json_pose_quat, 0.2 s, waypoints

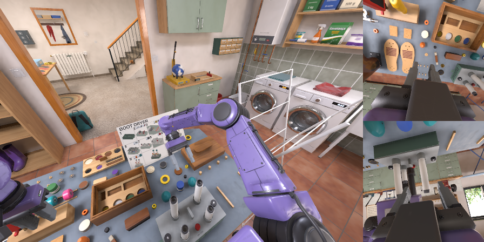R 426 -238 230, -83 0 -56, 0 -100 0, 72. L 440 242 294, 1 0 -100, 0 -100 0, 30. Base. Camera 126 -43 743, 69 -41 -59, -50 -86 0
{"right": {"position": [0.426, -0.238, 0.230], "rotation": [0.002, 0.883, 0.001, -0.469], "gripper": 0.072}, "left": {"position": [0.440, 0.242, 0.294], "rotation": [0.000, 1.000, -0.001, 0.003], "gripper": 0.030}, "base": [0.000, 0.000, 0.000]}

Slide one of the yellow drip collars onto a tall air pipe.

{"right": {"position": [0.425, -0.238, 0.230]}, "left": {"position": [0.440, 0.241, 0.294], "rotation": [0.001, 1.000, -0.004, 0.002]}, "base": [0.001, 0.000, 0.089]}
